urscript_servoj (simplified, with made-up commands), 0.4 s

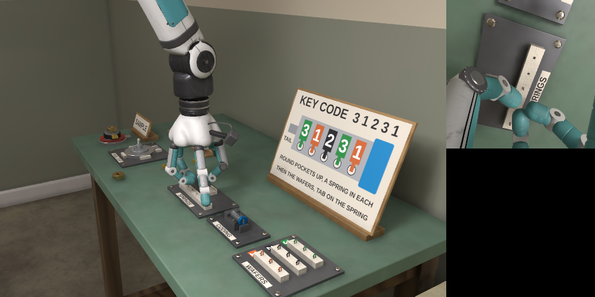R joints -3 59 91 -3 31 -131, 620 20 42, -1 -3 -100, -72 69 -1, 10, tips 0 -12 133, 113 -37 129, 8 10 132, -8 11 133, -113 -36 129. Torso joints 807. Base. Camera 173 -657 426, 57 74 -36, 80 -61 0
servoj([-0.0467, 1.0264, 1.5817, -0.0520, 0.5432, -2.2822])
rq_move(239)
set_thumb([0.000, -0.012, 0.133])
set_index([0.113, -0.037, 0.129])
set_middle([0.008, 0.010, 0.132])
set_ring([-0.008, 0.011, 0.133])
set_little([-0.113, -0.036, 0.129])
set_torso([0.807])
set_base([0.000, 0.000, 0.0000])

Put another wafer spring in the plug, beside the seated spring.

servoj([-0.0382, 1.0586, 1.5688, -0.0001, 0.5158, -2.3870])
rq_move(241)
set_thumb([0.000, -0.013, 0.133])
set_middle([0.008, 0.011, 0.132])
set_ring([-0.007, 0.010, 0.133])
set_little([-0.112, -0.036, 0.130])
